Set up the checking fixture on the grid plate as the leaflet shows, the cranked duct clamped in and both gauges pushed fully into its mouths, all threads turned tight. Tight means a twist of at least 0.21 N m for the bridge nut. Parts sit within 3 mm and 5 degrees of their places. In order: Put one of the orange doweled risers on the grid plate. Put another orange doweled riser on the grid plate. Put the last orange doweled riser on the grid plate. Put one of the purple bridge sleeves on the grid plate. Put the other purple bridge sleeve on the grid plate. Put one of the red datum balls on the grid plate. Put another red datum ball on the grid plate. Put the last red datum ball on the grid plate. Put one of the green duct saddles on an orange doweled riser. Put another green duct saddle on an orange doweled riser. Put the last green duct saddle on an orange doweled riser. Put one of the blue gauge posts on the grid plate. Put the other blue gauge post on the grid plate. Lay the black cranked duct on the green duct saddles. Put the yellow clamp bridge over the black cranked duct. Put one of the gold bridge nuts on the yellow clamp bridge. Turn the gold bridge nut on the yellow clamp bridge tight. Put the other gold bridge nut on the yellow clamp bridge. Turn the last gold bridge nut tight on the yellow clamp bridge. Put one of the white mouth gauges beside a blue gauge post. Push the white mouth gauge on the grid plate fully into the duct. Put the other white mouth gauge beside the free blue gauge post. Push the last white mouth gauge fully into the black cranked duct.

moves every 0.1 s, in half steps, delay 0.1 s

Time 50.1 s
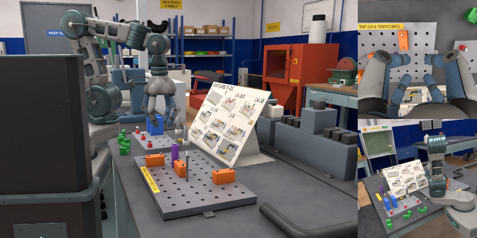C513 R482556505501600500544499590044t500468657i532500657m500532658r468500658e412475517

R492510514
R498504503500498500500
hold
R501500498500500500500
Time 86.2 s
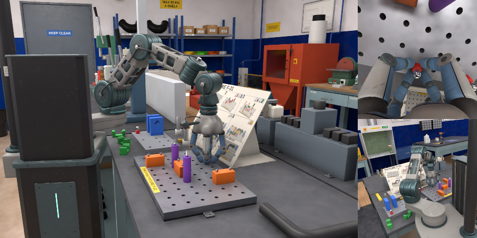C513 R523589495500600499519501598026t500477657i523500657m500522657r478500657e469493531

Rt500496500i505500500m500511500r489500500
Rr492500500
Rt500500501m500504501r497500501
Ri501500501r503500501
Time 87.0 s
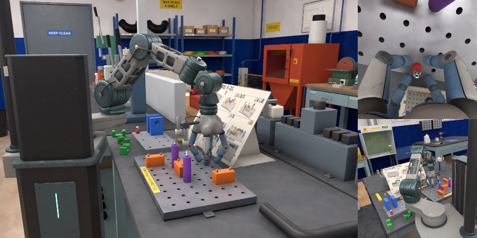C513 R523589495500600500519500598041t500472657i527500657m500533657r470500657e469493531

R500464500t500496501i505500502
R498444503t500500502i503500503m500501502r498500503
R493442510t500503501m500498501r502500501
R481452528m500496500
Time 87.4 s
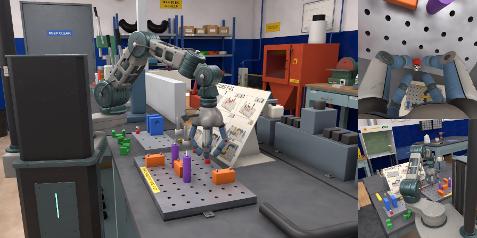C513 R523581495500600499519501598035t500473657i527500657m500528657r472500657e467491532

R461464556t500502500m500496500r504500500
R440472580t500503499i496500499m500496499r504500499
R426478600t500501500i499500500m500498500r502500500
R419482609502500501500t500504499i494500498m500495498r505500498
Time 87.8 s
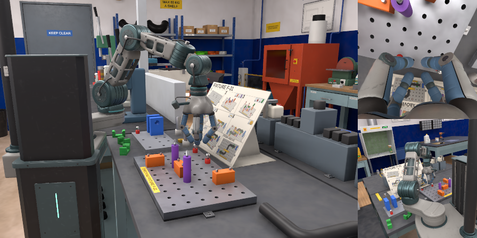C513 R514573508500600499519501598027t500477657i523500657m500524657r476500657e457484541

R418482614t500499501i501500501m500500501r500500501
R416482612
R416482612i503500501
R416484612t500499500
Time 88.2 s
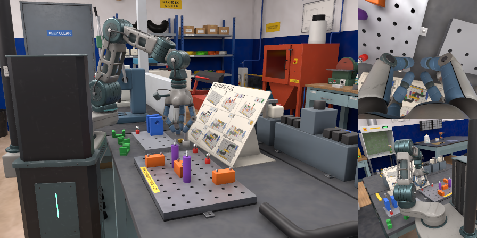C513 R496570532501600500519500598027t500477658i522500657m500523657r477500657e438477557

R418482614
R418482614
R416482612
R418482611
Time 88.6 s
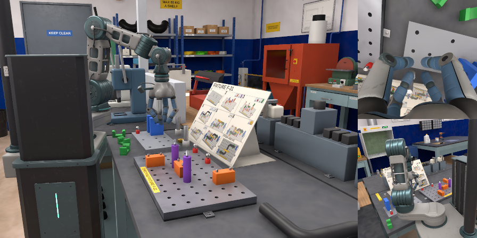C513 R479566556500600500519500598028t500477658i524500657m500523658r476500658e416473569

R419482612
R420486610
R424492605
R431504596
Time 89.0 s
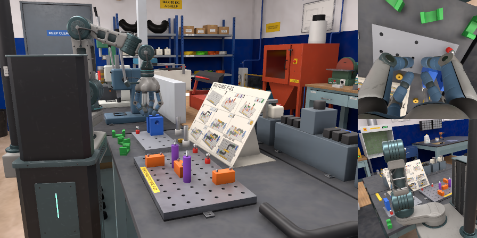C513 R462563579500600500520500598028t500477658i524500657m500523658r476500658e396473573

R441518583
R453534567
R464554548
R477560530
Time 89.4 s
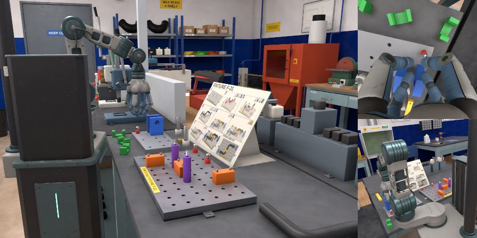C513 R450568595500600500519500598028t500477658i524500657m500523658r476500658e388473572

R488554516
R498536506
R500516500
hold
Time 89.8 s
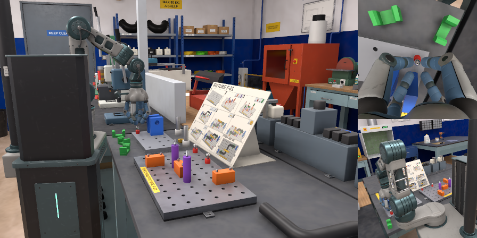C513 R447578598499600500519500598028t500477658i524500657m500523658r476500658e392473574

R500500500
hold
R500502500t500498500i502500500m500502500r498500500
R500522500498500499500
R500544500
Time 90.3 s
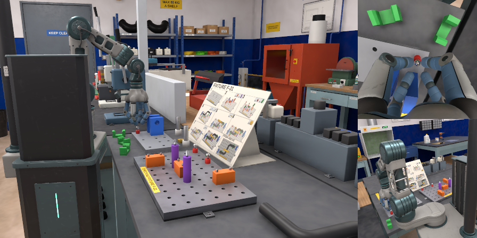C513 R447578598499600500519500598028t500476658i524500657m500524658r476500658e393473574

R500554500
R500548500e527508517
R500530500
hold
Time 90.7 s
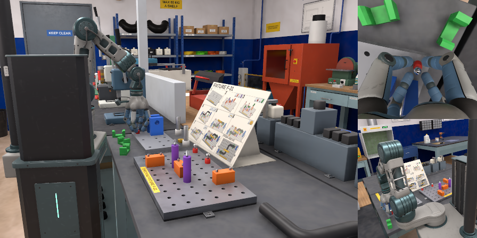C513 R448588598500600500520501598031t500475658i525500657m500525658r475500658e399474577

hold
Rt500505500i495500500m500495500r505500500
Rt500512500i488500500m500488500r512500500
Rt500512500i488500500m500488500r512500500
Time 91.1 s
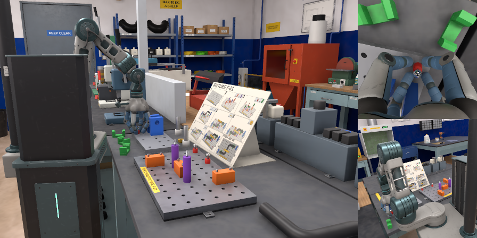C513 R448589598500600500520500598030t500475658i525500657m500525658r475500658e400474578

Rt500502499i498500499m500497499r503500499
Rt500505496i491500495m500491495r508500495
Rt500511492i482500489m500482489r517500489
Rt500514492i478500487m500478487r521500488
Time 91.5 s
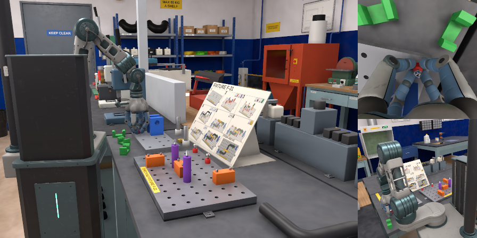C513 R448589598500600500519500598017t500482657i519500658m500518658r483500658e400474578

R500500500
Rr519500489
Rt500512494
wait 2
R500480500
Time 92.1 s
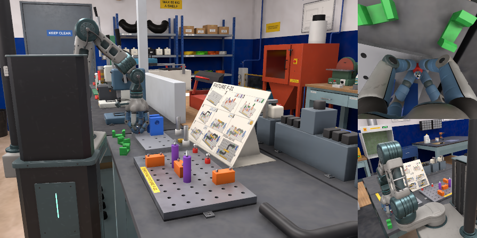C513 R448589598500600500519500598014t500484656i517500656m500517657r484500656e400474578

R500458497
R504442485
R509438467500504500500
R517450440500506500500
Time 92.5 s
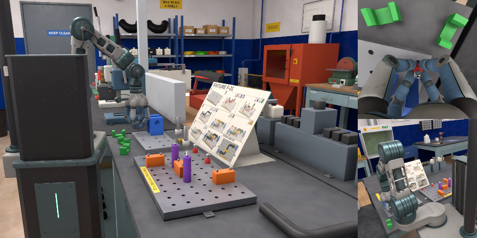C513 R448582597500600500519500598014t500484656i517500656m500517657r484500656e394473575

R523464415500506500500
R530480390499506502500
R534492373499508502500
R537500366500510500500
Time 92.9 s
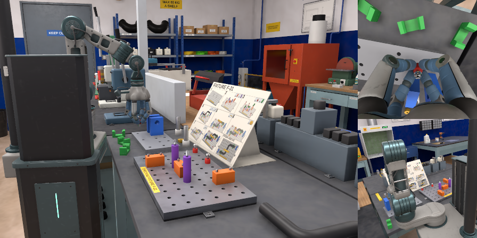C513 R452574580500600500523500597014t500484656i517500656m500517657r484500656e390473573

R536500365500512500500
R536500365497512500500
R537500366497512500500
R537500366498514499500
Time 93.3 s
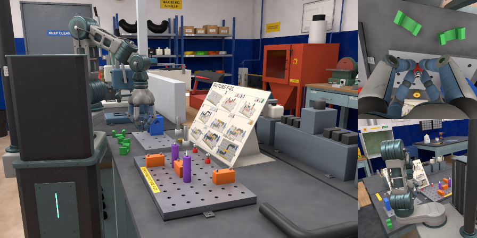C513 R460573552500600501531499595014t500484656i517500656m500517657r484500656e401473573

R536500365498514499500
R536500365497514500500
R537500366499514502500
R537500366500514500500
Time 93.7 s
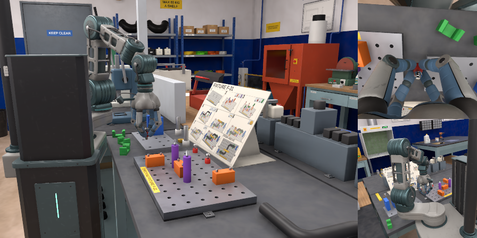C513 R468573523500600500540500592014t500484656i517500656m500517657r484500656e419473564

R536502365498514499500
R536500365498514499500
R537500366498512499500m501479487
R540500365498512499500m501479487
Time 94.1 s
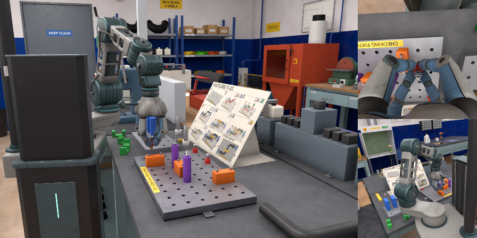C513 R475573495500600501549500587014t500484656i517500656m500517657r484500656e436477546

R537500366498514499500m501479487
R537500366498514499500m501479488
R537502366498512499500m501479488
R537502366498510499500m501479488r518500490
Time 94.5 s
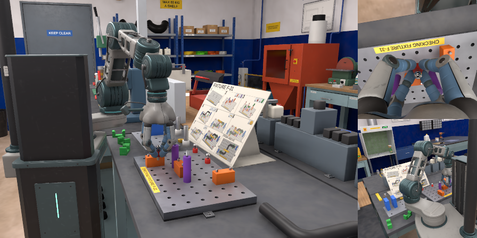C513 R483573466499600501557500582014t500484656i517500656m500516656r484500656e449484524

R537500366498510499500m501479488
R537504370498510499500m501479488
R535512379498508499500m502479488e535558396
R529528404497506498500m502479488e527554413
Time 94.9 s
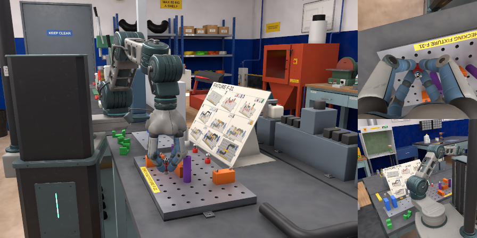C513 R491574438499600501563500578014t500484656i517500656m500516656r484500656e458494500

R521540431497504498500m502479488e519544434
R512544464m502479488e511534466
R508540486t500511495m502479488
R504524501m502479488
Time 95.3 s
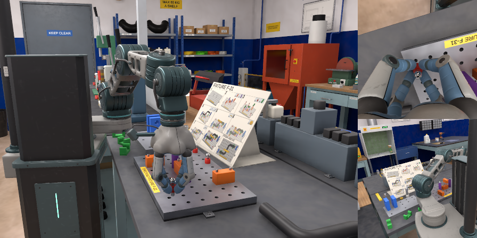C513 R495581422499600500566500575014t500484656i517500656m500516656r484500656e463504486

Rm502479488
Rm502479488
Rm502479488
R500500500i479499488m502479488r518499490
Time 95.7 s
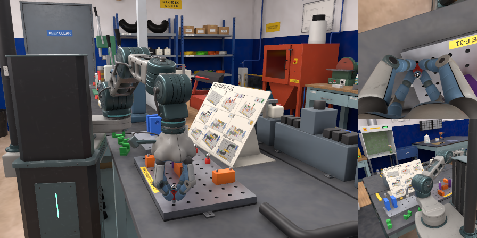C513 R496584422500600500566500576014t500483656i517500656m500516656r484500656e463506486

Ri479499488m502479488r518499490
R498504499i479499488m502479488r518499490
R498506499i479499488m502479488r518499490
R498508499i479499488m502479488r518499490
R500508500i479499488m502479488r518499490
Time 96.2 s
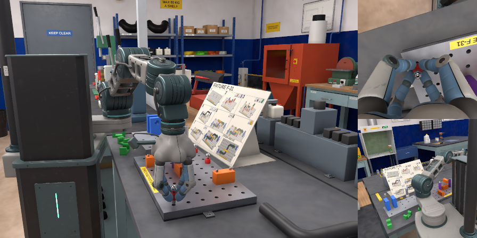C513 R496585422500600499565500576014t500483656i517500656m500516656r484500656e463506485

R500510500i479499488m502479488r518499490
R500510500i479499488m502479488r518499490
R500508500i479499488m502479488r518499490
R500508500i479499488m502479488r518499490
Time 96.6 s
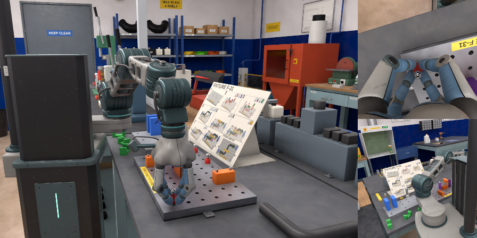C513 R495587422500600500566500576014t500483656i517500656m500516656r484500656e463507485

R502508501i479499488m502479488r518499490
R500508500i479499488m502479488r518499490
Ri479499488m502479488r518499490
Ri479499488m502479488r518499490
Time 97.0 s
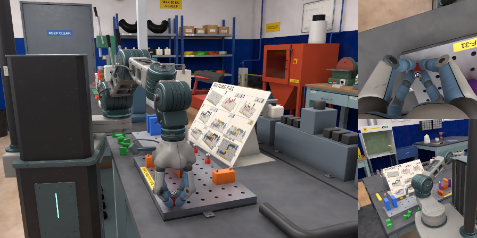C513 R496589422500600500566500576014t500483656i517500656m500516656r484500656e464507485

R500500500i479499488m502479488r518499490
Ri479499488m502479488r518499490
Ri479499488m502479488r518499490
Ri479499488m503479488r518499490
Ri479499488m503479488r518499490
Ri479499487m503479487r518499490
Rt500506497i488499494m502488494r510499495
R500500500502502501500t500501500i499500500m500499500r501500500
Rt500498500i502500500m500502500r498500500
R500500500500500500500t500496500i504500500m500504500r496500500
Rt500491500i509500500m500510500r490500500
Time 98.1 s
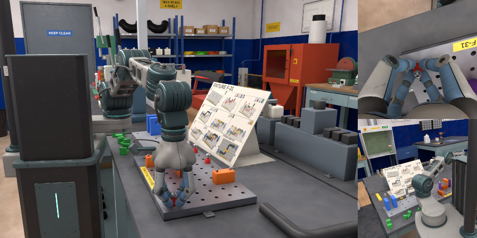C513 R496589422500600500566500575016t500482657i519500657m500518657r483500657e464508484

Rt500488500i512500500m500512500r487500500
Rt500492501i508500501r490500501
Rm500507501r495500501
Rm500502501r498500501
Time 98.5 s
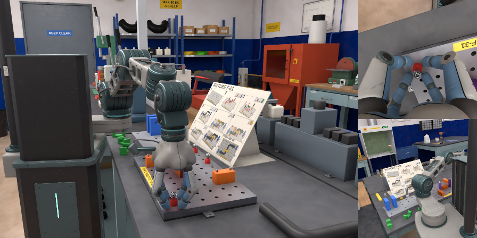C513 R496589422500600500566500575037t500471657i528500657m500528657r472500657e464508484

Ri501500500
R499490502t500499500m500499500
R499466502r499500500
R500440503
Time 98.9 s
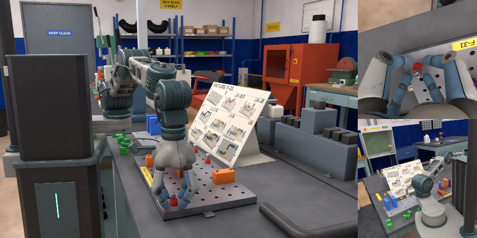C513 R495587422500600500566500575040t500471658i530500657m500530658r471500658e464507485

R504422508
R512420524
R523430550
R533442577
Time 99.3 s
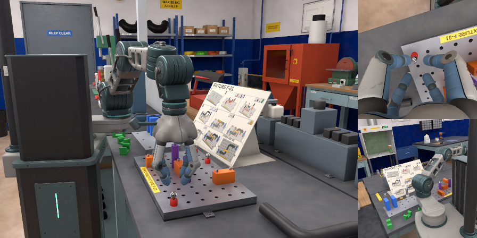C513 R497572425500600500566500575040t500470657i530500657m500530657r470500657e463501488

R542452598
R548460613
R550466620
R550468620
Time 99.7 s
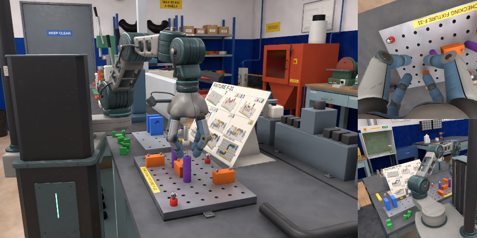C513 R506562447500600500566500575040t500470657i530500657m500530657r470500657e464494503

R550468620
R550468617
R548470616
R544480605
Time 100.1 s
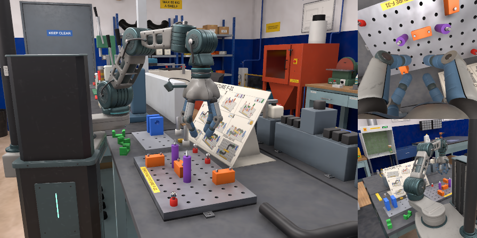C513 R517555472500600499566500575040t500470657i530500657m500530657r470500657e464489520

R538496590
R528512566
R519524539
R510526517
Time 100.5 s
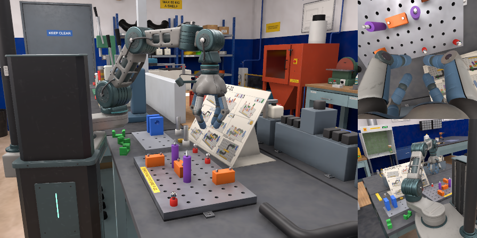C513 R524555489500600500566500575040t500470657i530500657m500530657r470500657e465487530

hold
R499504502
hold
hold
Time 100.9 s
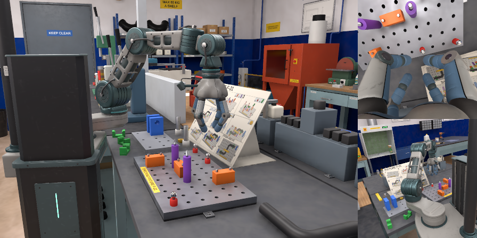C513 R524558490500600500566500575040t500470657i530500657m500530657r470500657e465488531

hold
B495500501
B486500504
B475500508
B465500512
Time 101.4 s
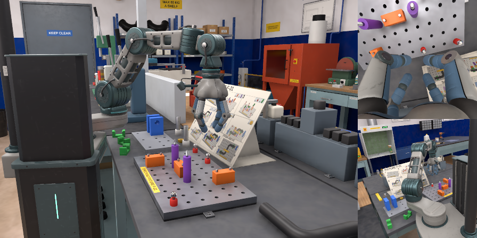C513 R525558488500600500566500575040t500470657i530500657m500530657r470500657e465488529

B456499515
B449499517
B443499517
B438499518
